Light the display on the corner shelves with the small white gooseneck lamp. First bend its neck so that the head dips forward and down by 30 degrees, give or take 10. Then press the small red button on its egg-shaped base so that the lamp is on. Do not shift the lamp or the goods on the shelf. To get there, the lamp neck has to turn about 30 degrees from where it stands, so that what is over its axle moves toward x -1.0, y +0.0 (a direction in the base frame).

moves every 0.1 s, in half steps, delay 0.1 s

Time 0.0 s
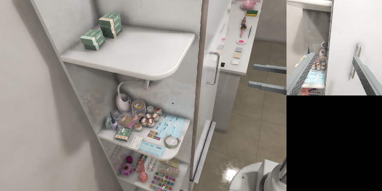C544 R574622389412507548548498588080e596548323

hold
R500502500
R500508500e500508500
R500516500e500518500
R500526500e498528499
R500532500e498534499
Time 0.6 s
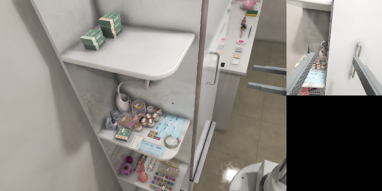C544 R574624389412507548548498588080e597549323

R500542500e502542501
R500550500e505546504
R500558500e509548508
R500552500e504548506
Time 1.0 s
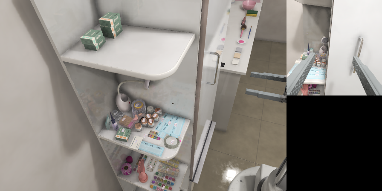C544 R574631389412507548548498588080e597557323

R500548500e501546503
R500544500e498544499
R500546500e500544500
R500542500e499544497
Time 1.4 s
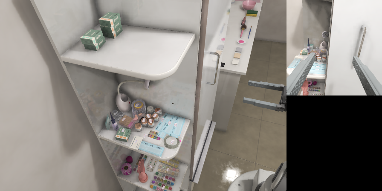C544 R574641389412507548548498588080e598566324

R500544500e501544498
R500542500e499544497
R500546500e500546500
R500544500e498546499
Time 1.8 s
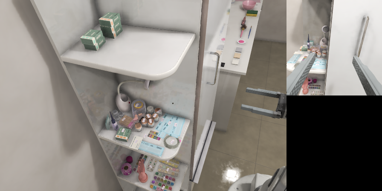C544 R574651389412507548548498588080e598575324

R500548500e500548500
R500544500e498546499
R500544500e498546499
R500546500e500546500
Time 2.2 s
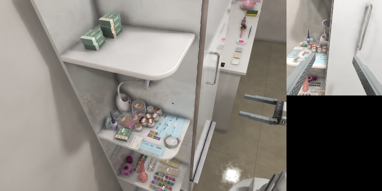C544 R574660389412507548548498588080e598584324

R500546500e500546500
R500548500e502546501
R500544500e498544499
R500546500e500546500
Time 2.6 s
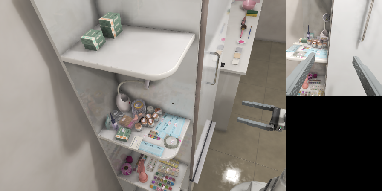C544 R574669389412507548548498588080e598593324

R500542500e499544497
R500544500e500544500
R500544500e500544500
R500544500e500544500
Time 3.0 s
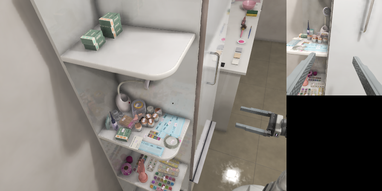C544 R574678389412507548548498588080e598602324

R500542500e499544497
R500544500e498544499
R500546500e500546500
R500546500e502546501
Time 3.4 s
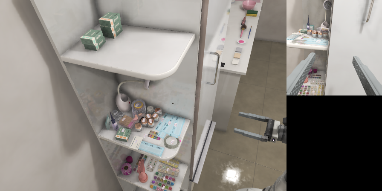C544 R574687389412507548548498588080e598611324

R500544500e500546500
R500542500e496544498
R500536500e492542492
R500530500e491538490
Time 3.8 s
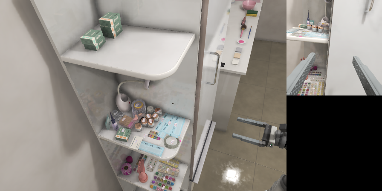C544 R574695389412507548548498588080e598620324

R500522500e494528493
Re496514498
hold
hold
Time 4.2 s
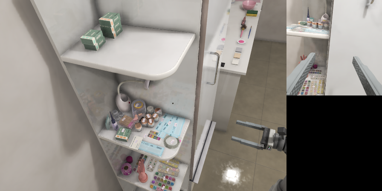C544 R574700389412507548548498588080e596625322

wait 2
R500502500
hold
R498500499500500500474e503500493
R491482500496500500500e483494475
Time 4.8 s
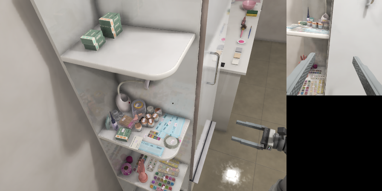C544 R574700389412507548548498588080e596625323

R481462498492500499500
R468440499487498499500
R459428500485500500500
R446414498482500501500
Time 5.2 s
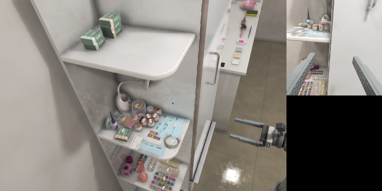C544 R571694388412510547547502588080e589624315

R438408497481502503500
R430408496482504505500
R425410498482506507500
R418416499483508510500
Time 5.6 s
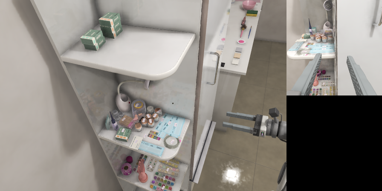C544 R559676388413515546548513587054e570626298

R411424499484508513500
R405432498485512515500e440540426
R402440501486514518500e443544430
R395450505487516520500e447548431
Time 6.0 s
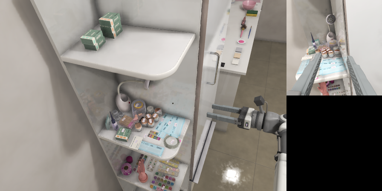C544 R542661387415515550552526581054e558632282

R392460508489518521500e454550434
R388472508490520524500e455554437
R390480513490524524500e457556444
R387490519490526524500e453558451
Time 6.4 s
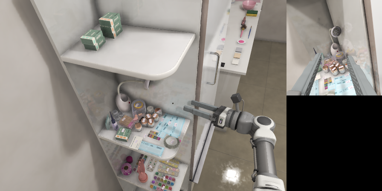C544 R521652388419508558556540572054e548642269

R390494522490528524500e449558461
R392502527487532525500e447560471
R392506534487534525500e444558482
R397510541485536524500e447548497
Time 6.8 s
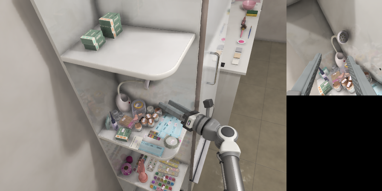C544 R498651392431502572561555557054e539653261

R403512547483536523500e456530511
R413510550482536521500e477500529
R423510552484536517500e496466549
R434506552483534514500
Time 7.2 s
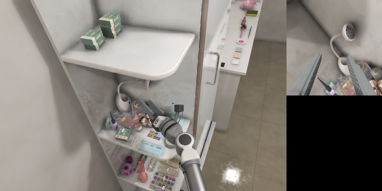C544 R479653400449501586562570535054e531659262

R441504555482532512500
R443502560478532510500e516426618
R449500563479532508500e506440631
R455496568477530508500e490466633
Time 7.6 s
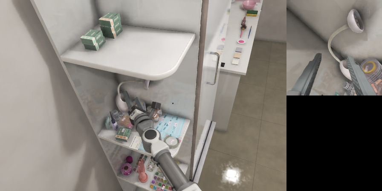C544 R466654410470509595561578512054e532647279

R459498569478526506500
R468502569479520504500
R475504563484514502500
R483506554490508502500
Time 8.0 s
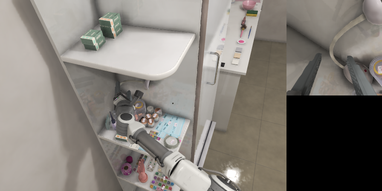C544 R457654424487523597558581489054e527644303

R491508542495504502500
R494506524
R498502510
hold
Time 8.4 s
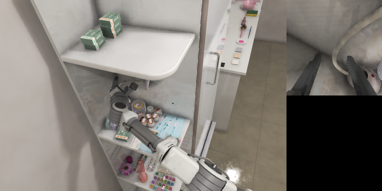C544 R455655432491528596556581482054e523648314

hold
hold
R506496501501502498460
R510494502501504498460
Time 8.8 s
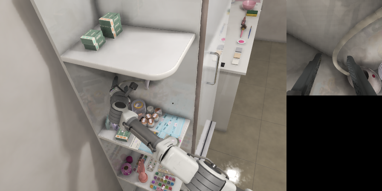C544 R455655432491528596556581482053e523648314

R508494501500502500460
R504500502500500500469
R503502499502500505500
R502504496504500511500
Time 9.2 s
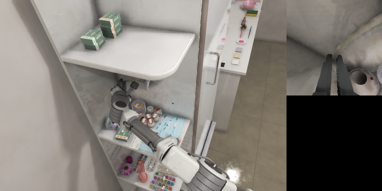C544 R457654433492527596557580482008e523648314

R506508496509500519500
R509512493513500525500
R514516493517500531500
R515518491517500536500
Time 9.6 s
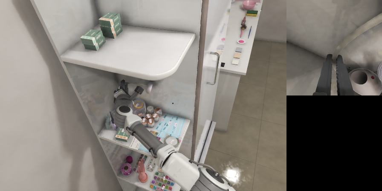C544 R458655432490522597548586486008e523648308

R515522491517500536500
R514522493515500535500
R509520493513500530500
R507518494512500527500
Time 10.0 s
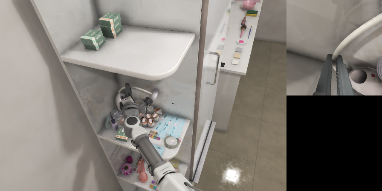C544 R463659430487507599525597497008e517655296

R504514495510500522500
R501510498508498517500
R498506499
hold
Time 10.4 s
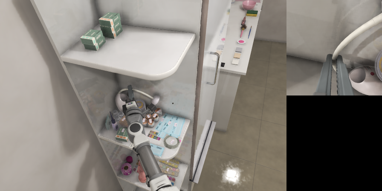C544 R465661429486500599514599502008e511666290

hold
hold
R500500500500500500500
hold
hold
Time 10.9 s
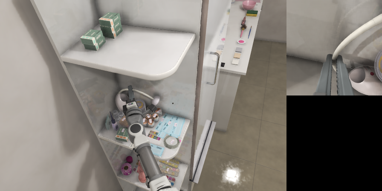C544 R465661429486499599514599503008e510667289

hold
R497500501500500500515
hold
hold
R502500501
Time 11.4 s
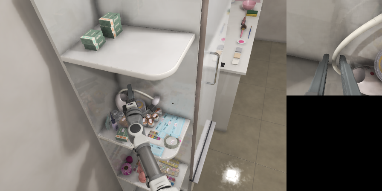C544 R464661429486500599514599502023e510667289

hold
R500502489499500502500
R499504473497498503500
R497508457492498499500
R498514454483496493500
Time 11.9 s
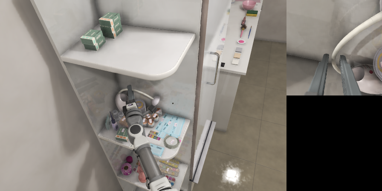C544 R464662427486500599513599502023e511666287

R493522460475496487500
R492526473471496485500
R489530491470496483500
R489532504469494482500
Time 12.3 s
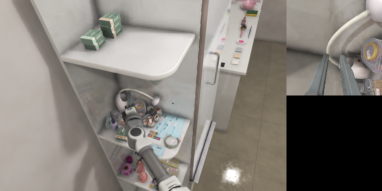C544 R464666419484515598520597488023e522653287

R490530522471494485500
R489528535477494488500
R491524540485496494500
R494516539493498497500
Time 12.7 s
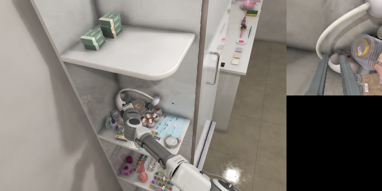C544 R461671422483534593531591472023e529643300

R496508524
R499504513
hold
hold
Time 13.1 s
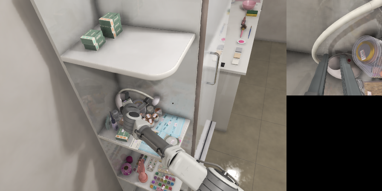C544 R461673428483537591532590469023e528644306

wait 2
R500506500
R501510503
R500512504
R500510504
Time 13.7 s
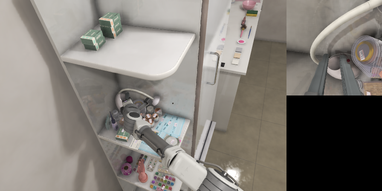C544 R461674428483537591532590470023e528644306

R500512504
R500512504
R500512504
R498512504
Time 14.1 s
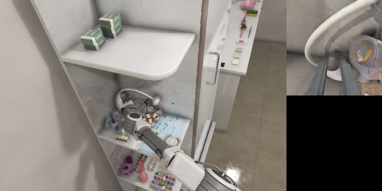C544 R461676429483537591532590470023e526645306

R498512506
R497510507
R497510507
R495508507
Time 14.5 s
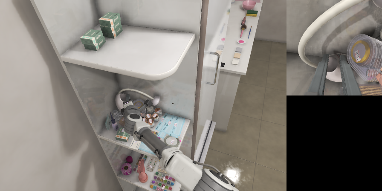C544 R460679430483537591532590470023e525646306

R495506507
R492504508
R492504508
R493504506
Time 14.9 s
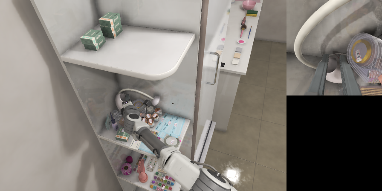C544 R459680431483537591532590470023e524647308

R496502505
R495502507
R493504506
R500500500500500500500
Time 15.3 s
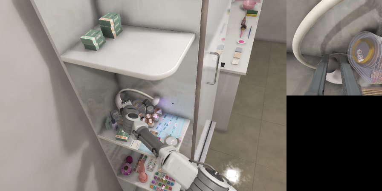C544 R459681432483537591532590469023e523648309

R497502497
hold
hold
R498500499
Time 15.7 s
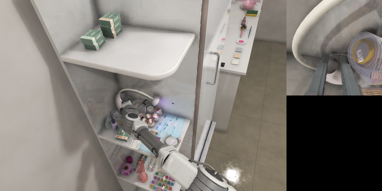C544 R459681432484537591532590469023e523648309

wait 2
R503498493
R513492484
R519480471
R521468461
